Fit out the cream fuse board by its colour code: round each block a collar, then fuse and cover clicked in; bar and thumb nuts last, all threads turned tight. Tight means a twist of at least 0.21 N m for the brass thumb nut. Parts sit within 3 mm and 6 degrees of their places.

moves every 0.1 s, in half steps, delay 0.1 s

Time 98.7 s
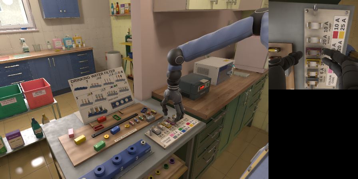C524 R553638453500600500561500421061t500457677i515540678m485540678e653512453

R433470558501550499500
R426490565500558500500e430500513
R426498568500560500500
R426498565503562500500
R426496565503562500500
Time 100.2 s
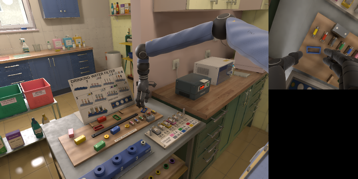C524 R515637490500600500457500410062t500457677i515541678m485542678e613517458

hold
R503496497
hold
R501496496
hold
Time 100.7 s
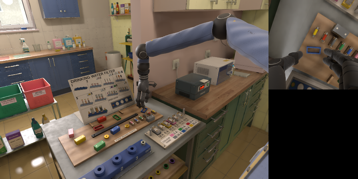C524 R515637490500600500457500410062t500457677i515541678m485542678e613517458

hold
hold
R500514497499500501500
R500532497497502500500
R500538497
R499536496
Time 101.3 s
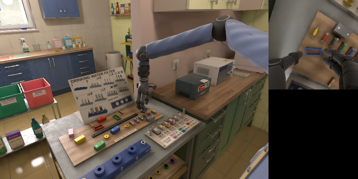C524 R515642490500600499457499410062t500457677i515541678m485542678e613519459

R499526496
R500518497
R500508497
hold
R500502497499500501500
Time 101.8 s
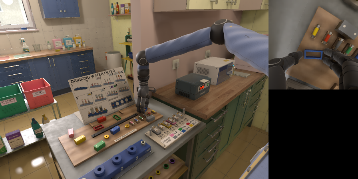C524 R515647490500600499456499410062t500457677i515541678m485541678e612523460

hold
Rt500504500i500496500m500496500
R500500497t500505500i500495500
R500496497m500495500
Rt500505500i500496500m500495500
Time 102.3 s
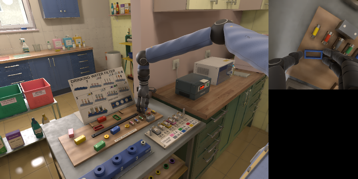C524 R515647490500600499456499410058t500458677i515538678m485539678e612523460

Rt500501500i500499500m500499500
Rt500504499i500497500m500498500
R500496494t500506499i500496500m500497500
R500486494
R500470497t500506499i500496499m500496499
R504448496i500495499m500495499e503472494
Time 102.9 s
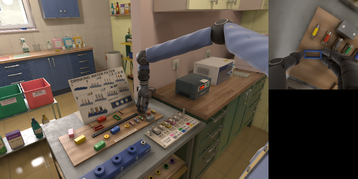C524 R515646490500600499456498410053t500461676i515536678m485537678e613523460

R513436490500496500500
R535436475500478500500
R561450459500460500500
R580470449500448500500
R587488445499440499500e582482490
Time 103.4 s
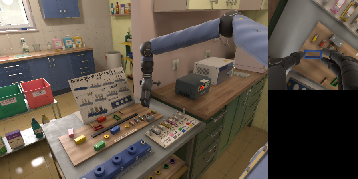C524 R522633485499600499471499404052t500461676i515536678m485536678e623514458

R588496443499438499500e579484487
R587498442500438497500
R587496442500438500500
R588498443500438500500
R585502446499440499500e582506481
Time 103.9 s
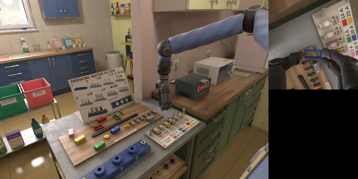C524 R546631470500600500528500404052t500461676i515535678m485536678e647510454

R574510452499446499500e570506482
R549522467499464499500e545516491
R525530480499482499500
R508520491
hold
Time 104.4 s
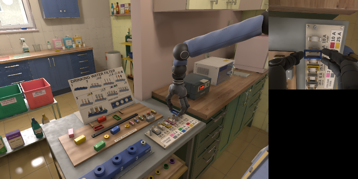C524 R562636460500600500563500423052t500461676i515535678m485536678e662513450

hold
hold
hold
hold
R497498497
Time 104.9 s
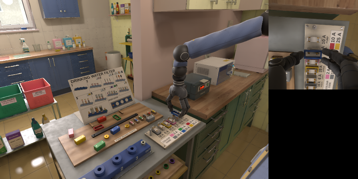C524 R563637460500600500563500423052t500461676i515535678m485536678e663513450

hold
hold
hold
R500508497500502500500
R501522496500504500500
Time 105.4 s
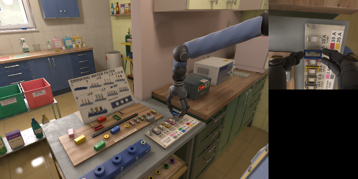C524 R562637460500600499563500423052t500461676i515535678m485536678e662513450

R503526497
R501522499
R500518497
R499516496
R500516497
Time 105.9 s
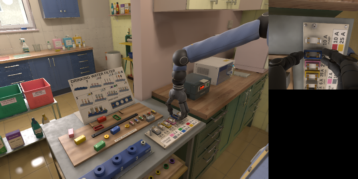C524 R563644460500600499562499422052t500461676i515535678m485536678e662517452

R500514497
R500508497
Re497498500
hold
hold
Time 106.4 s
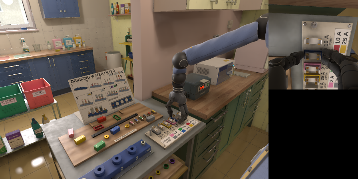C524 R563647460500600499562499421052t500461676i515535678m485536678e661518452

R500498497500502500500t500504499i500496499m500497499
Rt500501500i500499500m500499500
Rt500499500i500501500m500501500
R500496497t500498500i500502500m500502500
R500484497t500497500i500504500m500504500
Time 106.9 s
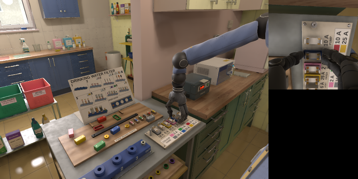C524 R563647460500600499561499421054t500460677i515536678m485537678e660517452

R497468497t500497500i500504500m500504500
R491446497503498500500t500498500i500504500
R480432495501494499500i500503500m500502500
R446438490500484500500e456464502
R413458486500472500500e420464511
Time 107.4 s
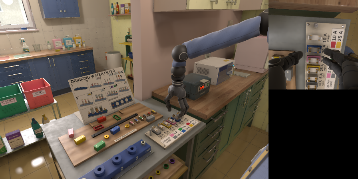C524 R559635459500600500564500423061t500457677i515541678m485541678e661513451

R398478485500464500500e398474516
R394492484500460500500e394480515
R394496484500460500500
R392498482500460500500
R392498482499460501500
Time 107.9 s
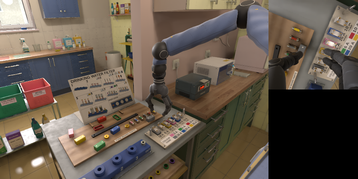C524 R532632456501600500586499450062t500457676i515541678m485541678e634505454

R392496482500460503500e398492499
R394496484501460501500e395490494
R392496482501460501500e395494491
R392498482500460503500e398500488
R394498484500460503500e399500484
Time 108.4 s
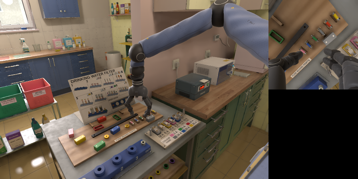C524 R502631452501600500599499485062t500457676i515541678m485541678e604502453

R394498484501460501500
R394496484501460501500
R392496482501460501500
R392498482500462503500
R392498482500462503500
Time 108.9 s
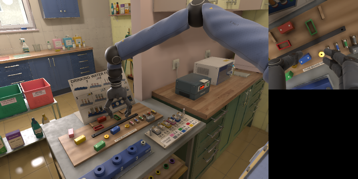C524 R473631448501600500597499523062t500457676i515541678m485541678e575501446

R395498482501460501500e397506454
R399502484501462501500e399506450
R408506486501466501500
R438518490501476501500
R469530495501488501500
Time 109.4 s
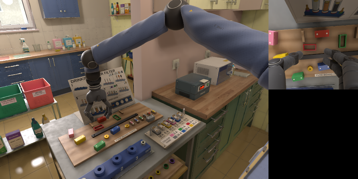C524 R446633444501600500584499555062t500457676i515541678m485541678e548502434

R491522497500496503500
R497506497
R500496497501500501500
hold
hold
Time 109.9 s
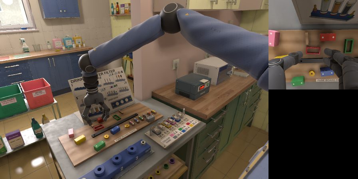C524 R444637444500600500582500558062t500457676i515541678m485541678e544505432

hold
R500514497
R500532497501500499500
R501538496
R501534496501500499500
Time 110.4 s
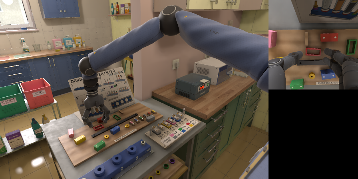C524 R444642444501600500582499558062t500457676i515541678m485541678e543508432

R501528496
R500518497
R500508497
hold
hold
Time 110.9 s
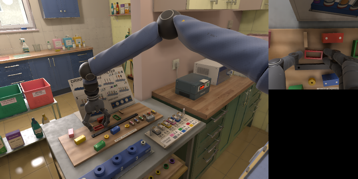C524 R444647444501600501582499558061t500457676i515541678m485541678e542512433

R501498496t500505500i500495500m500495500
R501496496
Ri500495500
Rt500501500i500499500m500499500
Rt500503500i500498500m500498500
R501494499t500505499i500496499m500496499
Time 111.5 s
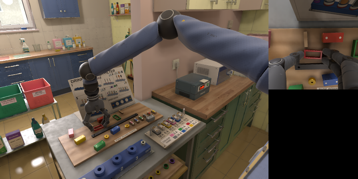C524 R444647444501600501582499558054t500460676i515537678m485537678e542512433

R501484499
R501468499t500506499i500495499m500496499
R506446497500502500500
R517432500500504500500m500496500
R547440506500514500500
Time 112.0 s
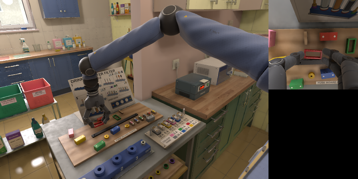C524 R445639444501600501582499557052t500462676i515537678m485536678e544508433

R579454513500524500500
R599476518499532499500
R602490518499536499500
R604500516499536499500e590500539
R605498515499536499500
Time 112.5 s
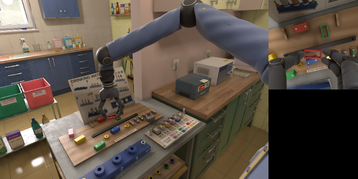C524 R468631448501600500594499534052t500462676i515537678m485536678e565501442

R605496515501536499500
R606496516501536499500
R605498518499536499500
R605498518499536499500e598508522
R604498516499536499500e599506518
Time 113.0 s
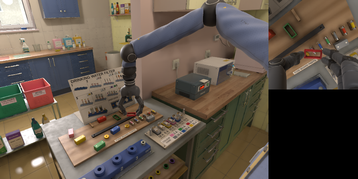C524 R497631454500600500600500500052t500462676i515537678m485536678e593501451

R604496516500536500500e599512515
R604496516501536499500e601512511
R605496518500536497500e599514507
R605496518499536499500e600516502
R604498516500536500500e605516498
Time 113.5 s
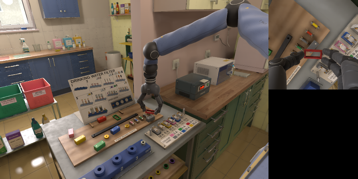C524 R525631459500600500594500467052t500462676i515537678m485536678e622503454

R604498516501536499500
R605496518500536497500
R605496518500536497500
R604498516501534499500e604522481
R599502515500532500500e596524478
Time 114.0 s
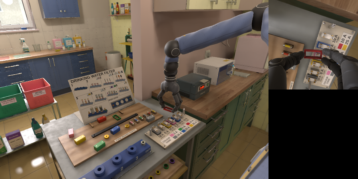C524 R554631464500600500578500437052t500462676i515537678m485536678e652508452

R588508512500530500500e584526479
R560520507500520497500e552526489
R530530504500510497500
R507520501
R500506497501502499500
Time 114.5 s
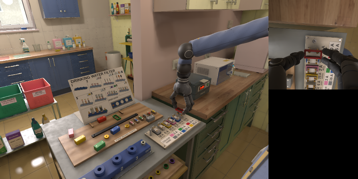C524 R571637467500600499564500423052t500462676i515537678m485536678e670514448

hold
hold
hold
hold
R500510497
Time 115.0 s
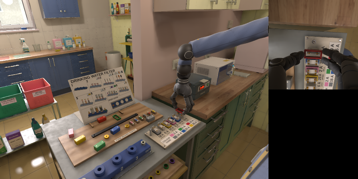C524 R571637467500600500564500423052t500462676i515537678m485536678e670514448

R501522496
R501524496
R500522497
R500520497
R500516497
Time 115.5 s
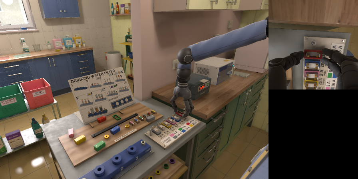C524 R571643467500600500564500423052t500462676i515536678m485536678e669517449

R499516496
R499516496e503524506
R500508497e506520503
hold
hold
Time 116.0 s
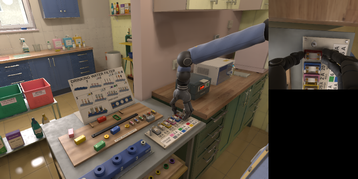C524 R571647467500600500564500423052t500462676i515536678m485536678e669520450

hold
Rt500504499i500497500m500497499
Rt500501500i500499500m500499500
Rt500499500i500501500m500501500
R500498497t500498500i500502500m500502500
R500486497t500497500i500504500m500504500
R500472497t500497500
R499458496m500503500
R500454497
R499470499t500499500i500501500
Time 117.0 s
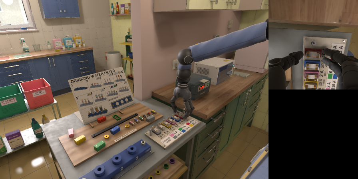C524 R571642467500600500564500423060t500458676i515540678m485540678e670519449

R497488497
hold
hold
R500484497t500504500i500496500m500496500
R494470497500504500500t500512500i500488500m500488500e500488497
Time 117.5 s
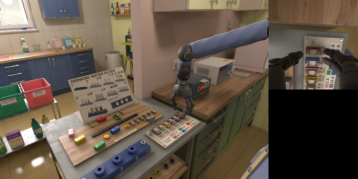C524 R571639467500600500564500423061t500457676i515541678m485541678e671518448

R470464496500514500500t500503500i500498500m500498500e476480505
R441466498500524500500t500502500i500498500m500498500e448478514
R414478500500534500500t500501500i500499500m500499500e423484523
R400492500500542500500t500505500i500496500m500496500e406488526
R392496499500546500500t500503500i500497500m500497500
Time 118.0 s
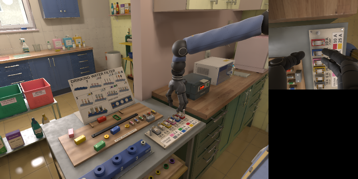C524 R560632467500600500550500413049t500463677i515535678m485535678e660512451

R392498499500548500500t500504500i500495500m500495500
R392496499501548501500i500498500m500498500
R392498499501546501500i500497500m500497500
R391496498501546501500t500503500e396504511
R390496499501546501500t500501500i500501500m500501500
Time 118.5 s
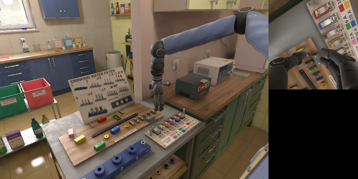C524 R531632468500600499508499400039t500469677i515530678m485530678e632512456

R392498499503546500500i500499500m500499500
R392498499501548501500t500499500
R392498499501548501500i500499500m500499500e398516496
R392496499501546501500e397508489
R391496498501546501500e391496481
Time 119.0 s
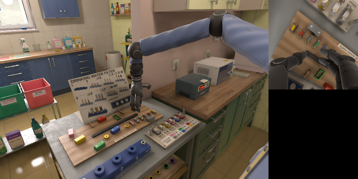C524 R501632469501600499464499407037t500470677i515529678m485529678e603514457

R392496499501546501500e392500477
R397500501504544501500e399516478
R408508500504540501500e409532482
R438520498501528501500e438536490
R469530498501514501500e465534496
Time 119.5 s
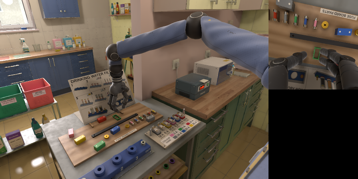C524 R473633469501600500429500430037t500469677i515529678m485529678e575515451

R489522497501506501500e486524500
hold
hold
hold
R500514497
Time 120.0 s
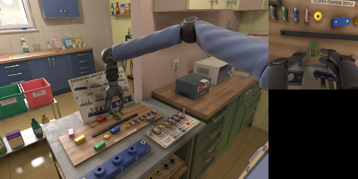C524 R469637469500600500424500435037t500469677i515529678m485529678e571519450

R500532500
R500538500
R501534499
R501526496
R500516497
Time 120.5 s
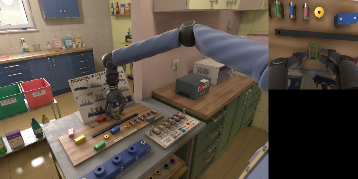C524 R468645470500600500424500435037t500469677i515529678m485529678e570524451

R500508497
hold
hold
R500498497t500505500i500496500m500496500
R500496497
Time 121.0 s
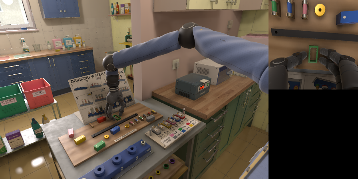C524 R469647470500600500424500435037t500469677i515529678m485529678e570526452

Rt500505500i500496500
Rt500505500i500496500m500496500
Ri500496500m500496500
Ri500496500m500496500
R500496497t500502499i500499500m500499500
R499496499t500505498i500498499m500498499
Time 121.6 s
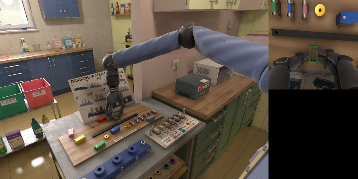C524 R469647470500600500424500435025t500476677i515523678m485524678e570525451

R492498506
R488500513t500506499i500496499m500496499
R490500510t500506499
R496498501i500495499
hold
